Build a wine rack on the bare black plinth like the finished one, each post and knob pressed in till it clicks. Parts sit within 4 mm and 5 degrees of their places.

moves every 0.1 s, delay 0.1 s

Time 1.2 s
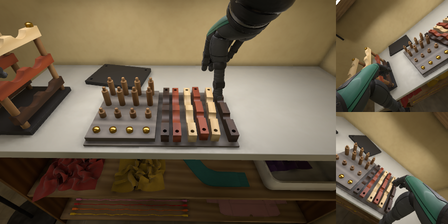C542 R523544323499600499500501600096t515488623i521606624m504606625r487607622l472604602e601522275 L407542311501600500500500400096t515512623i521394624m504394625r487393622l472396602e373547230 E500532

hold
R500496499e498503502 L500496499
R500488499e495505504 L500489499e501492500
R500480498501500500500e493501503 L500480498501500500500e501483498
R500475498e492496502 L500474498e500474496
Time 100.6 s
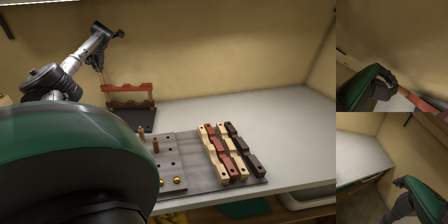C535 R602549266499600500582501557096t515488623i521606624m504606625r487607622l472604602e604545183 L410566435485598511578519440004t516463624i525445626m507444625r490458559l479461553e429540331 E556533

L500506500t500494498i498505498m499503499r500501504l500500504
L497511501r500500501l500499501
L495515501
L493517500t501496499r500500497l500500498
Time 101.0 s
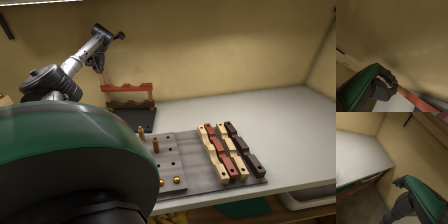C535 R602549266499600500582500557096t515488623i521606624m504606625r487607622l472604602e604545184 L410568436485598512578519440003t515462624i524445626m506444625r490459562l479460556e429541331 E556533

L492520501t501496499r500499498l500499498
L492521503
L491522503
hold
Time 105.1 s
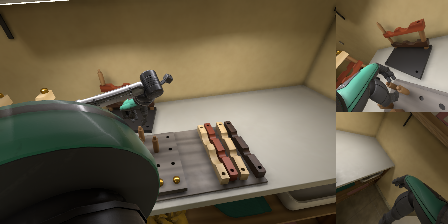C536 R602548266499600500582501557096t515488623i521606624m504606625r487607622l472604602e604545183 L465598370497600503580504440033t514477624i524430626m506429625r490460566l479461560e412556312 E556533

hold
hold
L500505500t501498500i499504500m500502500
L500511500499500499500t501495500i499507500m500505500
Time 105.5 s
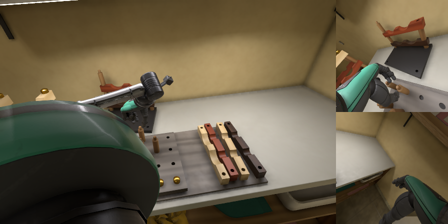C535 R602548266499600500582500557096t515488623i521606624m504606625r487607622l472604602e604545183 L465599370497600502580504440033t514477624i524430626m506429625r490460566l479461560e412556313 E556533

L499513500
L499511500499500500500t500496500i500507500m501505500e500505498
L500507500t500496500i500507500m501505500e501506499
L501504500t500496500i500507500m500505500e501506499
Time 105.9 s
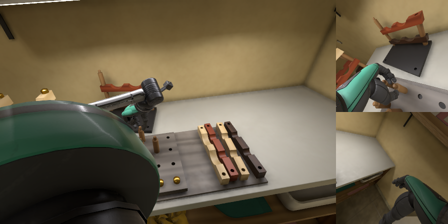C535 R602549266499600500582500557096t515488623i521606624m504606625r487607622l472604602e604545183 L465604370498600501580502440020t515472624i523439626m506435625r490460566l479461560e412557312 E556533

Lt500496500i500507499m500506500
L500499500t500496500i500507499m500506500
Lt500496500i500506500m500506500
Lt500496500m500506500
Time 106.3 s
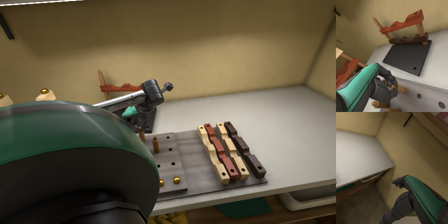C535 R602549266499600500582501557096t515488623i521606624m504606625r487607622l472604602e604545183 L465605370497600501580502440007t515467624i524447625m507442626r490460566l479461560e412559312 E556533

L500499500t499500500i500501500m500501500
L500492499t500495498i499502498m500502498r500500499l500500499
L500482500t500493498m499502498r500500497l501500497
L500474504500501500500t501492498m499504498
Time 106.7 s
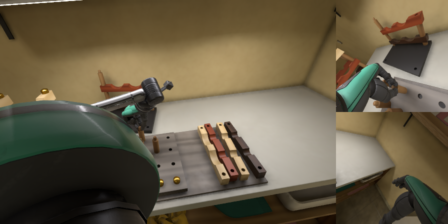C535 R602549266499600500582501557096t515488623i521606624m504606625r487607622l472604602e604545183 L465602370497600501580502440004t515466624i523452625m507444625r490460565l479461559e412559312 E556533

L501470510500502500500t501494499i501498501r500500497l501500497e503490508
L502470524500504500500r500499498l500499498e505485513
L503472538500507500500r500499498e509486516
L503473544501508500500i500501500e512487517
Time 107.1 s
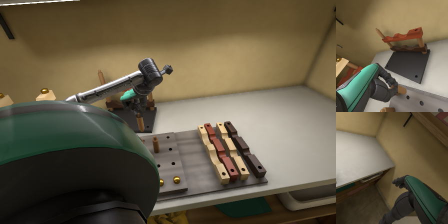C535 R602548266499600500582500557096t515488623i521606624m504606625r487607622l472604602e604545183 L465590378498600501577502436003t516465624i523451625m506444626r490459562l479460556e413555315 E556533

L503473545501508500500
L503473545501509500500m500505498l500500499
L504472545501509500500t499494498r500499499
L504472545501508500500
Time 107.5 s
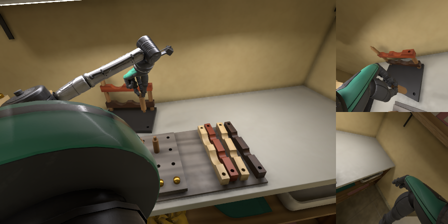C535 R602549266499600500582500557096t515488623i521606624m504606625r487607622l472604602e604545183 L466578397498600501568502427003t516465624i524451625m506444626r490459561l479460555e420549323 E556533

L503473545501508500500r500499499l500499499
L503473545501509500500r500500499
L504473545502509500500
L504475542502508500500
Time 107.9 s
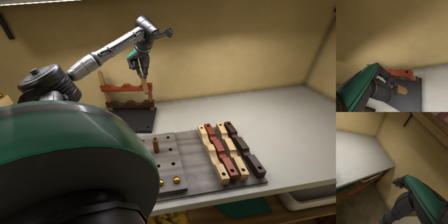C536 R602549266499600500582500557096t515488623i521606624m504606625r487607622l472604602e604545183 L468565419498600501557502418002t515465624i524451625m506444626r490458559l478459554e431538332 E556533

L503479537501506500500
L502492526501504500500
L501504516501503501500
hold
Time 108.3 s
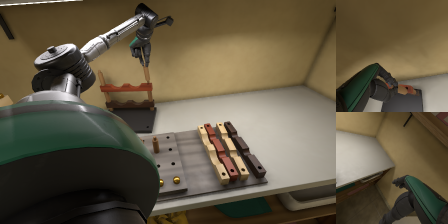C535 R602549266499600500582500557096t515488623i521606624m504606625r487607622l472604602e604545183 L468560431498600502551503414002t515465624i524451625m506444626r490458559l478459554e440531336 E556533

L499502502
L499500500501500499500
hold
L500500500501500500500
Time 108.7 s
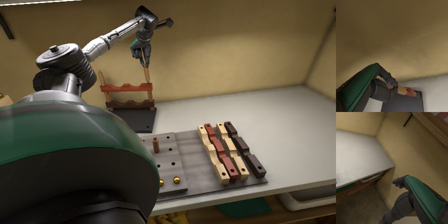C535 R602549266499600500582500557096t515488623i521606624m504606625r487607622l472604602e604545183 L468561432499600503551503414002t515465624i524451625m506444626r490458559l478459554e440531336 E556533

L499501503
L498502505
L499501504
hold
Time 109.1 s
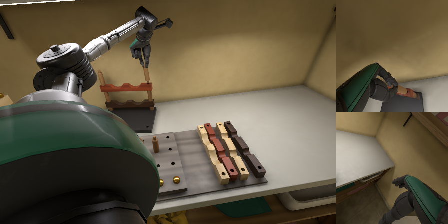C535 R602549266499600500582501557096t515488623i521606624m504606625r487607622l472604602e604545183 L468561433498600503551504414002t515465624i524451625m506444626r490458559l478459554e440531336 E556533

hold
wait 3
L500500499
hold
L499501499
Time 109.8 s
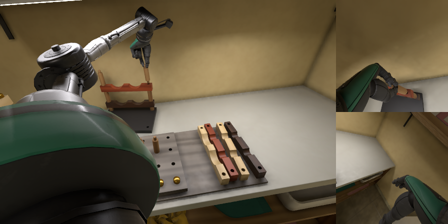C535 R602549266499600500582501557096t515488623i521606624m504606625r487607622l472604602e604545183 L468562433498600503551504414002t515465624i524451625m506444626r490458559l478459554e440531336 E556533

L499503499
L500505500
L502506501
L502506501
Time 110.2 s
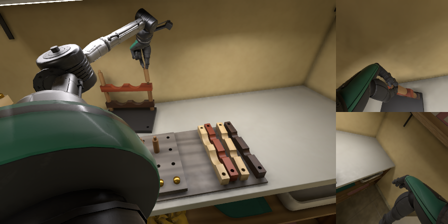C535 R602549266499600500582501557096t515488623i521606624m504606625r487607622l472604602e604545183 L468563433498600503551504414002t515465624i524451625m506444626r490458559l478459554e440531336 E556533

hold
L501501500
hold
hold
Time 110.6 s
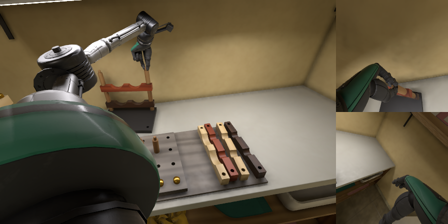C535 R602549266499600500582501557096t515488623i521606624m504606625r487607622l472604602e604545183 L468565433498600503551504414002t515465624i524451625m506444626r490458559l478459554e440531336 E556533

L500502500
L499506500
L497512501
L496516502t498494499m500506498
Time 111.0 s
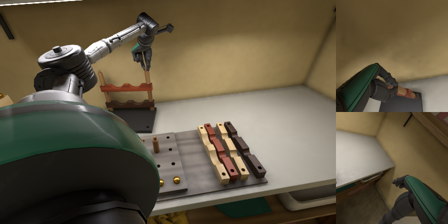C535 R602549266499600500582501557096t515488623i521606624m504606625r487607622l472604602e604545183 L468566434498600504551504414002t515465624i524451625m506444626r490458559l478459554e440532336 E556533

L495517502499500500500
L494519502t500493498i499502499m500503500
L494521504
L494522505
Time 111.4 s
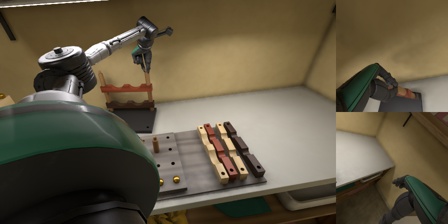C535 R602549266499600501582500557096t515488623i521606624m504606625r487607622l472604602e603545185 L468567435498600505550505413003t516466625i523451625m506446624r490458559l478459554e440532338 E556533

hold
hold
L496514502
L499506500
